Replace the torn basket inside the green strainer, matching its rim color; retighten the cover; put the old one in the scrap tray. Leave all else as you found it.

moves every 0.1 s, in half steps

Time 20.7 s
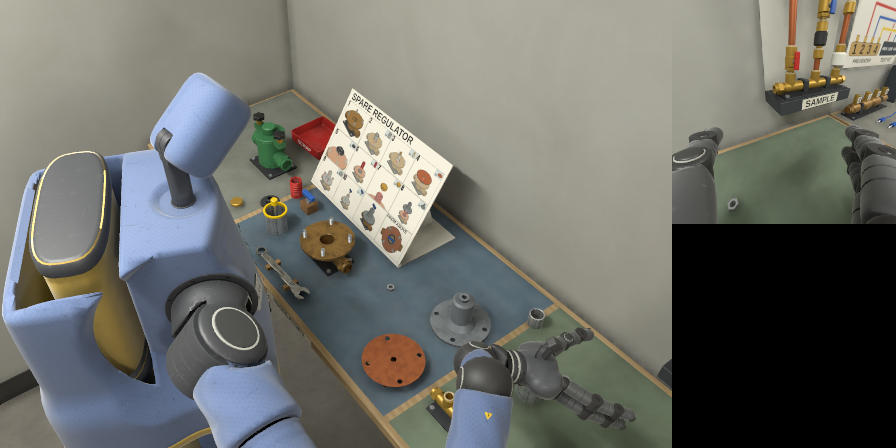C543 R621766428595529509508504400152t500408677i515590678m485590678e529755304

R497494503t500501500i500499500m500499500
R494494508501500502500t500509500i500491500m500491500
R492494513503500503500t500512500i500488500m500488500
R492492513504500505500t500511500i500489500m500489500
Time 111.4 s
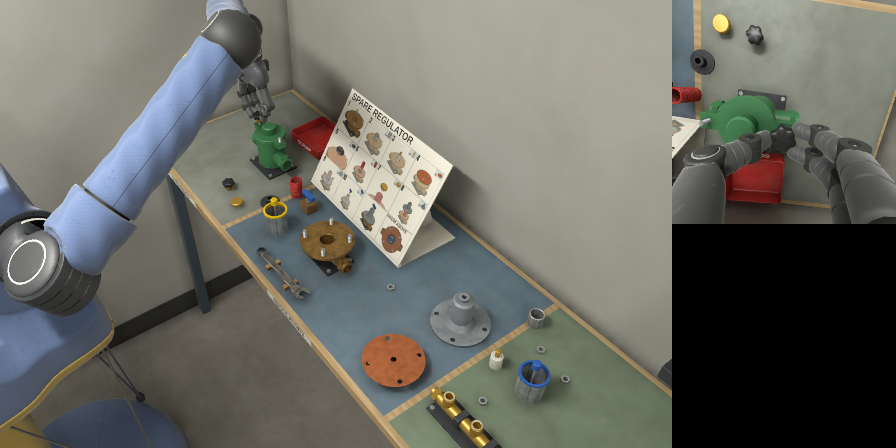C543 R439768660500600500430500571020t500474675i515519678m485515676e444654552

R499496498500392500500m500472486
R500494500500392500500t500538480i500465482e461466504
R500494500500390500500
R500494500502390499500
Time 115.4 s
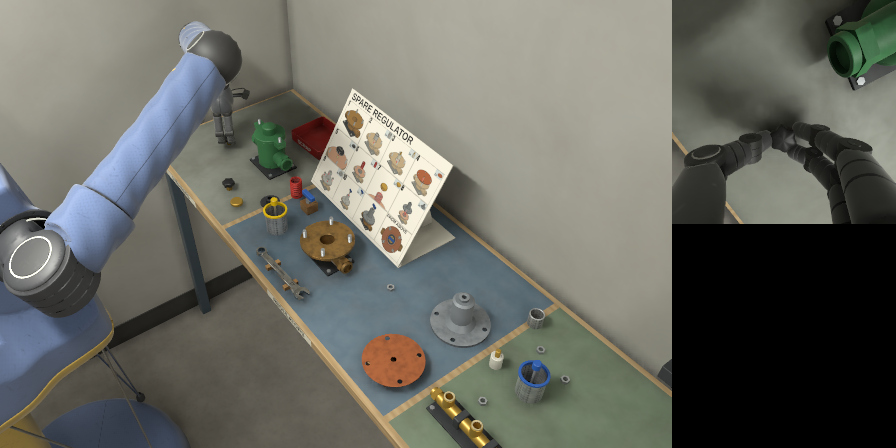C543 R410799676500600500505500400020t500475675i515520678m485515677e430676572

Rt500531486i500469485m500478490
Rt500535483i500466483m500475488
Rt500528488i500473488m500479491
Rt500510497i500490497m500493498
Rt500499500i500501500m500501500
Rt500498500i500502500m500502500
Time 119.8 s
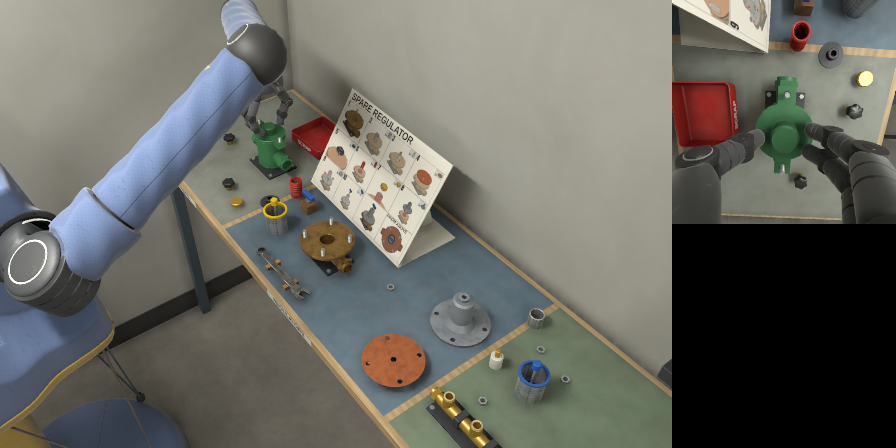C543 R447770648500600500418500443049t500463677i515536678m485535678e458657541

R497506499
hold
hold
hold
Rt500506500i500495500m500496500
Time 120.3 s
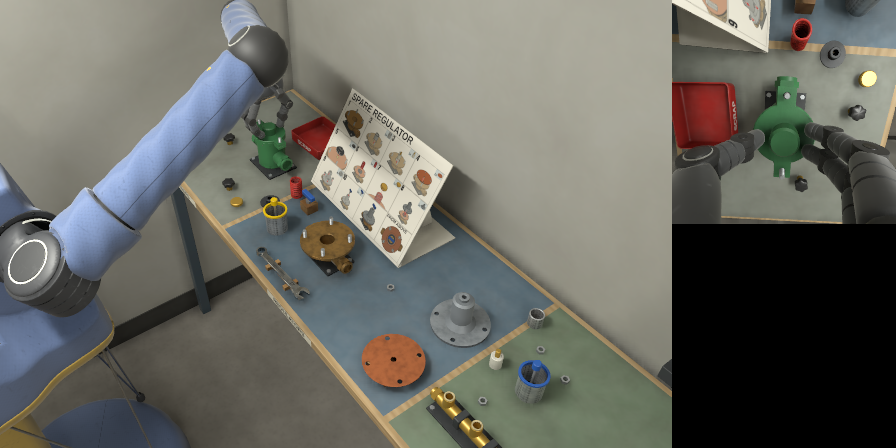C543 R447771648500600500418500443049t500463677i515536678m485535678e458658541

hold
Rt500506500i500495500m500495500
Rt500506500i500495500m500496500
Rt500506500i500495500m500496500
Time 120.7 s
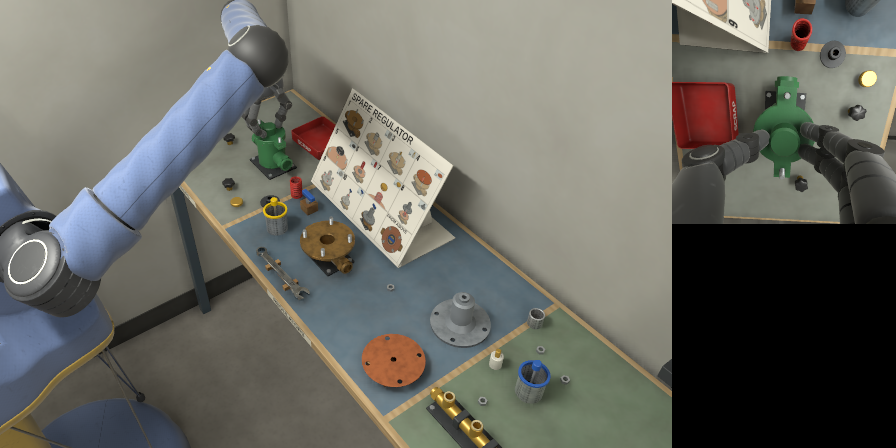C543 R447771648500600500418500443036t500470677i515529678m485529678e458658541

Rt500501500i500495500m500496501
Rt500500499i500495500m500496500
Ri500495500m500495500
Ri500495500m500500499
Rt500509497i500495498m500494498
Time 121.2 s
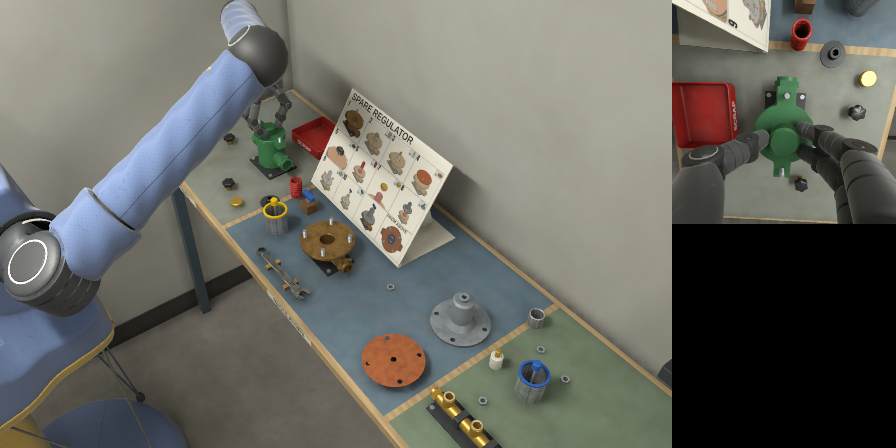C543 R447771648500600500418500443033t500470677i515524679m485526678e458658541

Rt500525491i500483494m500482494
Rt500533486i500477490m500476491
R496488501t500531487
R496472501m500476491
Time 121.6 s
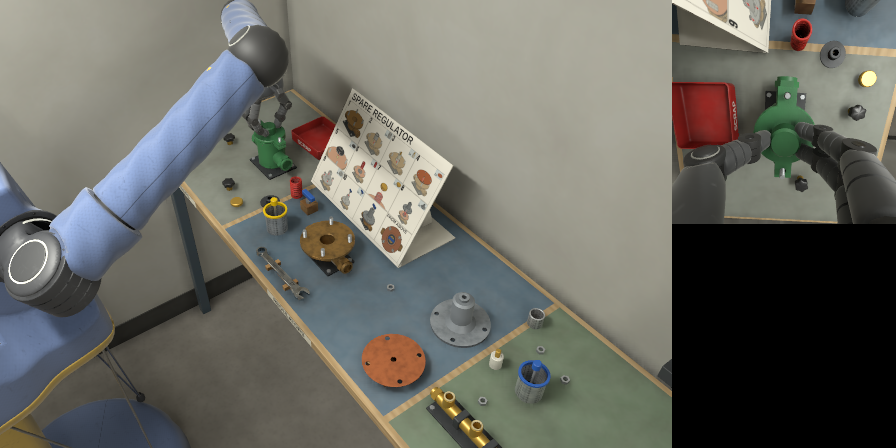C543 R447771648500600500418500443028t500473676i515523678m485525678e458658541

R496458501500500500500t500531486i500476490m500474490
R497454499t500535483i500473488m500471488
R497462499t500539480i500470487m500468487
Rt500540479i500468486m500467486e491492505
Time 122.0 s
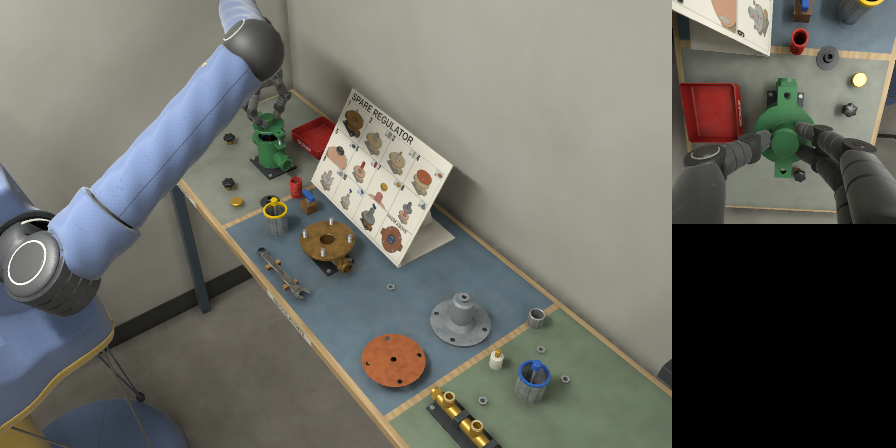C543 R447763648500600500418500443028t500474676i515523677m485525678e457654540

hold
R496494499
hold
hold
R487482500
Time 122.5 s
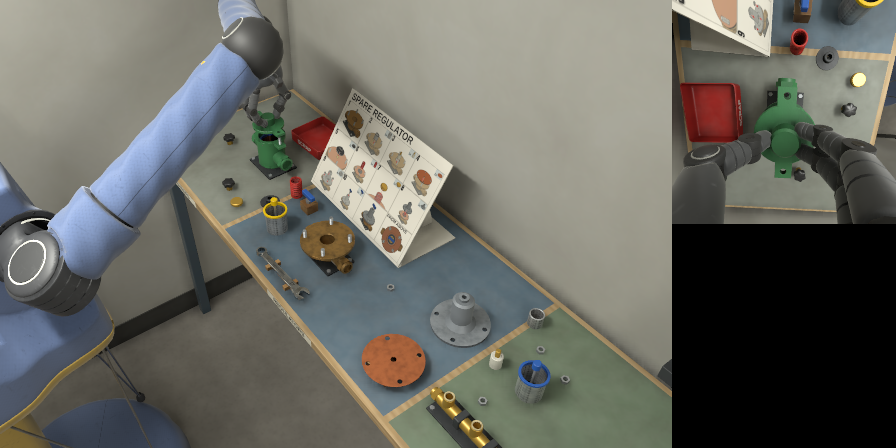C543 R447763648500600500418500443028t500474676i515523677m485525677e456653540

R472472498
R447476498
R424490497
R405504497
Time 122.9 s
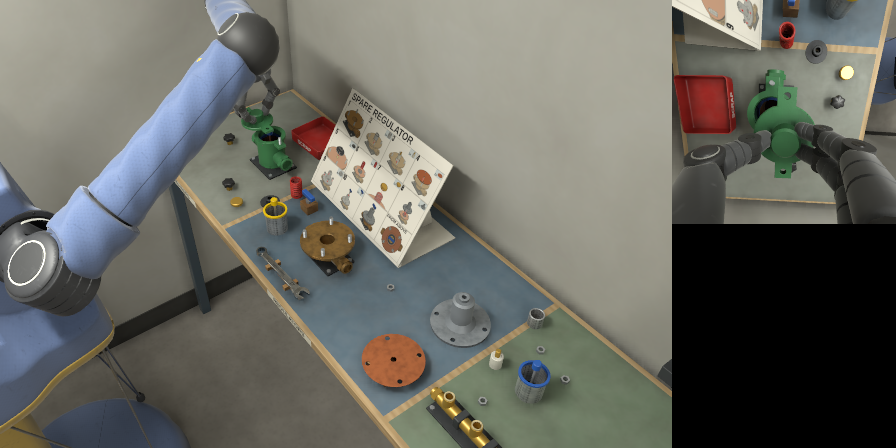C543 R437760647500600500418500443028t500474676i515523677m485525677e454651540

R394512498
R394518496e478510530
R398526497e479514532
R409544498e484528535
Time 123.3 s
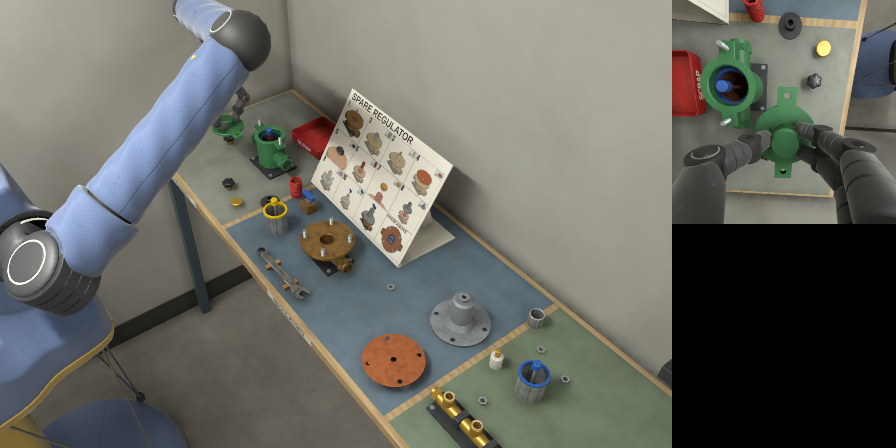C543 R415765647501600500418501443028t500474676i515523677m485525677e450652546

R425564497e493544536
R455580498e502554533
R480586498e509556529
R496578499e513554521
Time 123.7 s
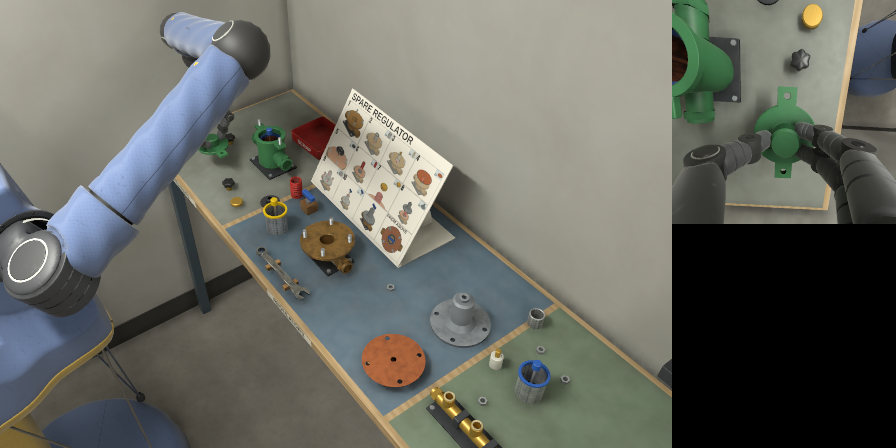C543 R405782647501600500418500443028t500474676i515523677m485525677e449662553

R497566499e510548518
R497552499e507540515
R497540499e504532513
R498530501e503524510
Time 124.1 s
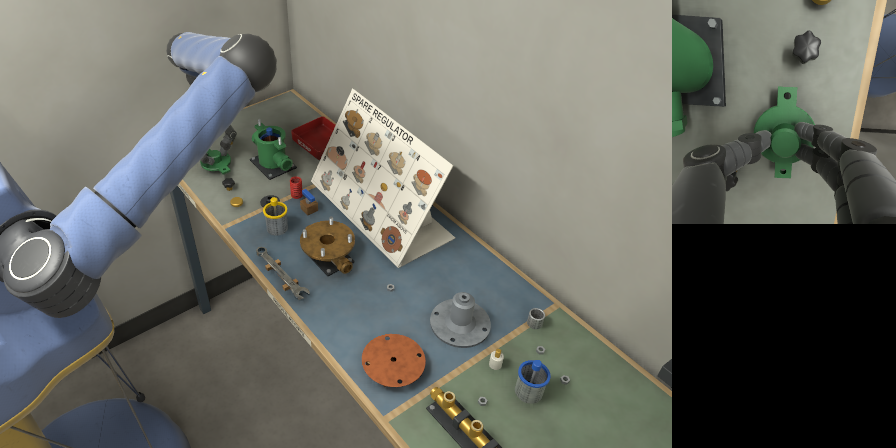C543 R405796647500600500418500443028t500474676i515523677m485525677e451670556

R497520499
hold
R497496499
hold
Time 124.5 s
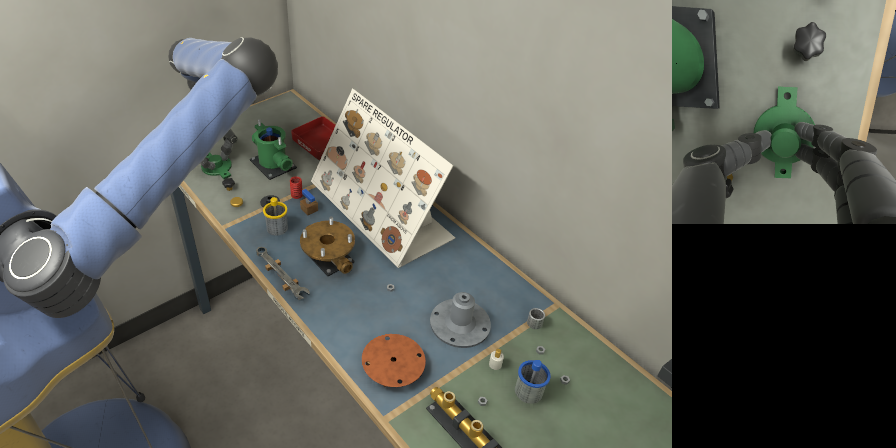C543 R405799647500600500418500443028t500474676i515523677m485525677e451672556

hold
R498498501t500531486i500475490m500474490
Rt500511496i500491497m500491497
Rt500499500i500501500m500501500
Rt500498500i500502500m500502500
Rt500497500i500503500m500503500
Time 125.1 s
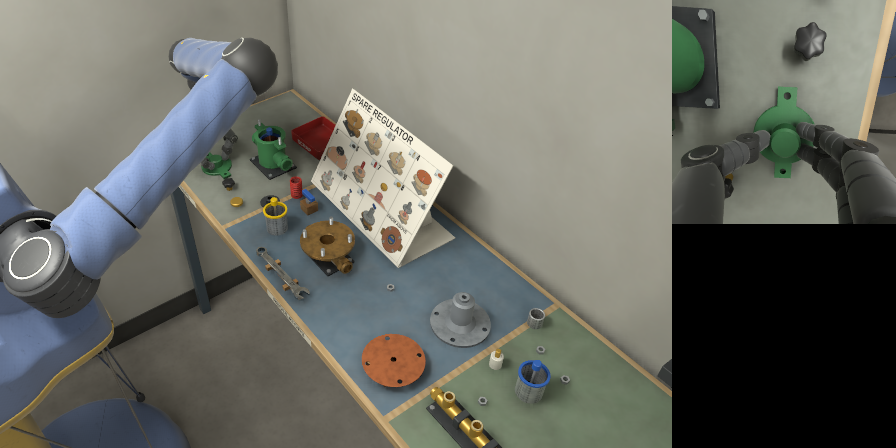C543 R405799647500600500418500443033t500471676i515525678m485528678e451672556

Rt500497500i500504500m500504500
Rt500495500i500508500m500505500
hold
Rt500498500i500504500m500502500
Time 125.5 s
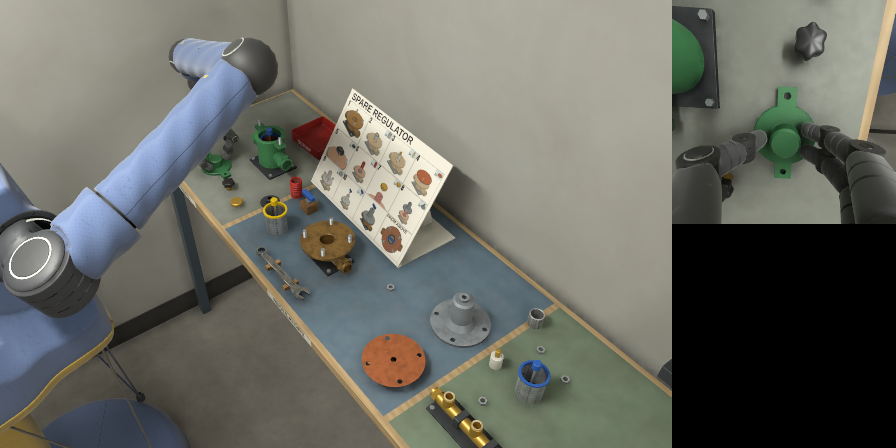C543 R405799647500600500418500443044t500466676i515532678m485532678e451672556

hold
R498496501t500500501
R498484501
R497468499
R497458499
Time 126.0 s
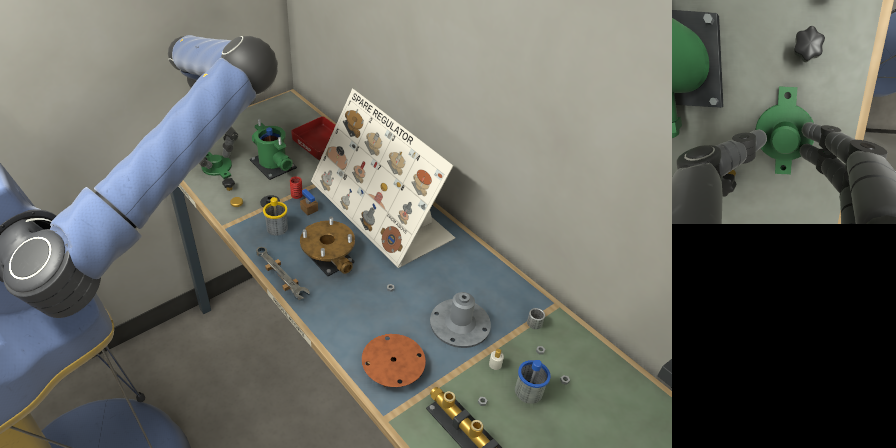C543 R405796647500600500418500443044t500466677i515532678m485533678e451670555

R497460499
R496474501
hold
R498498501
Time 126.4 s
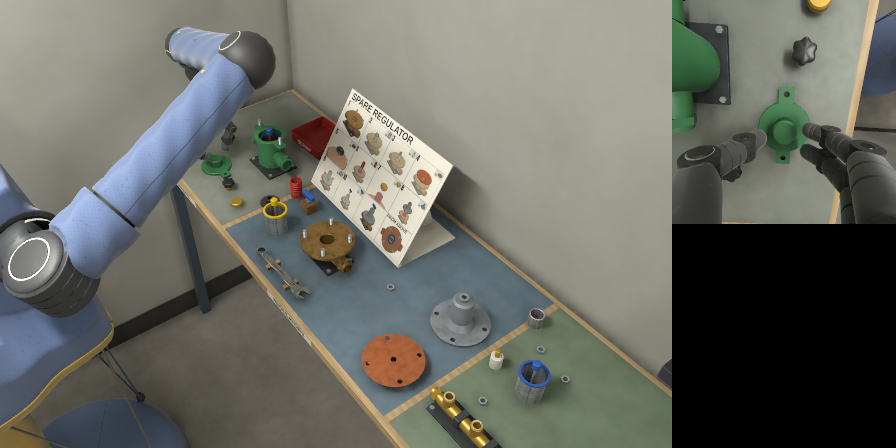C543 R405791647500600500418500443044t500466677i515532678m485533678e451668554

hold
hold
hold
R498466501t500509500i500492500m500492500
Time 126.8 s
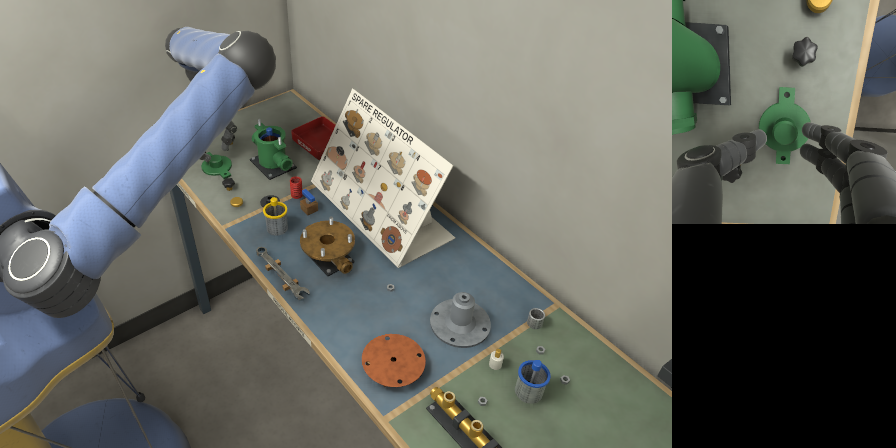C543 R405790647500600500418500443044t500466677i515532678m485532678e451668554

R504434499504506499500t500505499i500497500m500497500e498464482
R527424498513522496500t500518494i500487496m500487496e521462460
R551432496523536493500t500505500i500495500m500495500e542472442
R564446496527544493500m500497501e557486434
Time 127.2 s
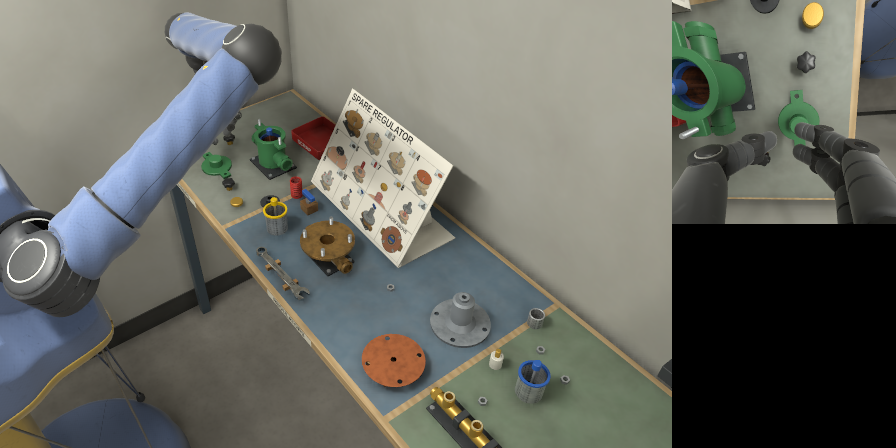C543 R413775647505599512409509460021t500479675i515523677m485523677e455660545

R566458498530546497500i500499502m500500502e558494433
R566466498533546498500t500510497i500492498m500492498
R563468499534546500500t500525489i500481493m500481493
R565470498534546502500t500498501i500501501m500500501
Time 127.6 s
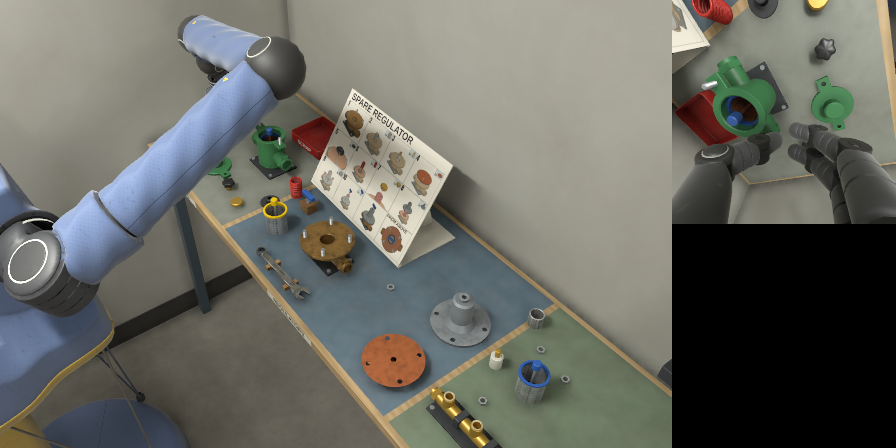C543 R428768647513594532401515498000t500492671i515512674m485512674e467659531

R565472498537544503500t500490504
R564476496538542507500m500510504
R560480498536538507500e551526437
R552492498530532509500e542528449
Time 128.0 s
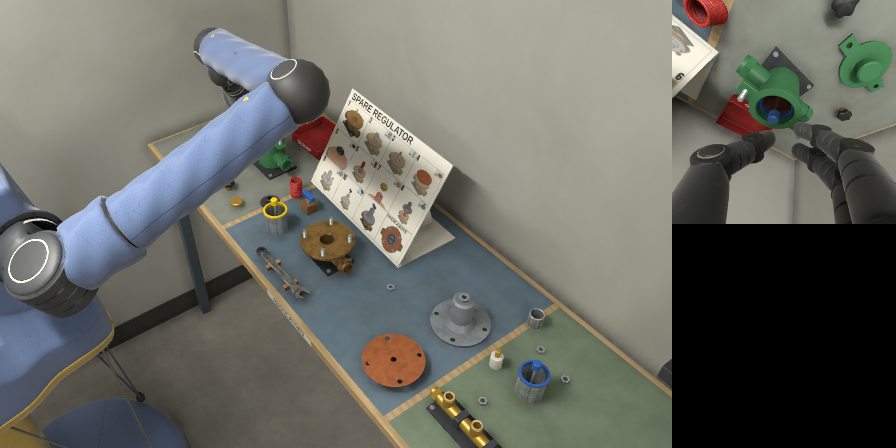C543 R443763647522583551405506531022t500477677i515522678m485521678e479663517

R538504500525524507500t500499500
R521514500516514503500
R506516500
R498510501
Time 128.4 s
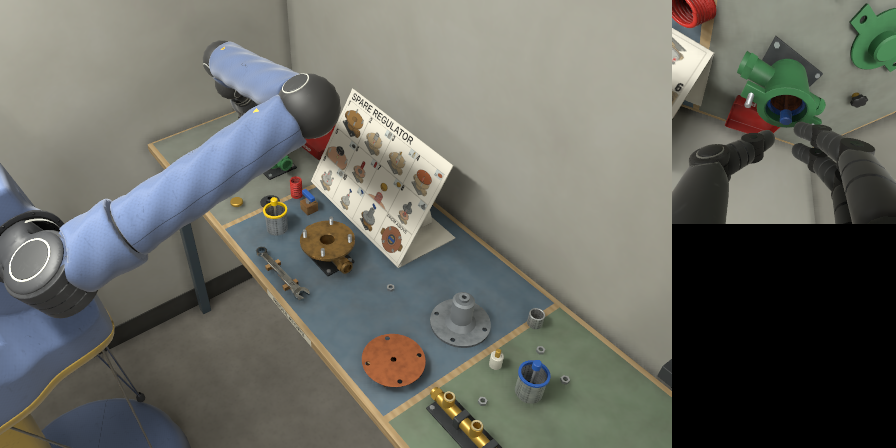C543 R447766647524579556408500539023t500477677i515522678m485522678e483668512

hold
R497500499
hold
hold
hold
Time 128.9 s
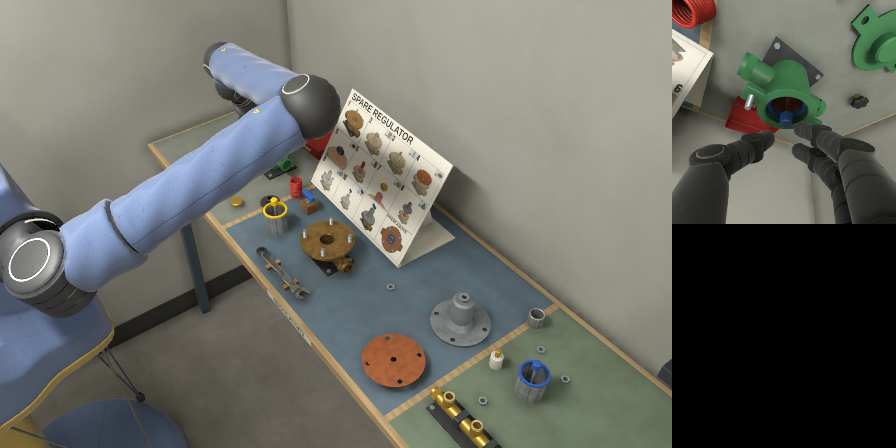C543 R447767647524579556408500539023t500477677i515522678m485522678e483668512

hold
R497510499
R497522499
R500528500
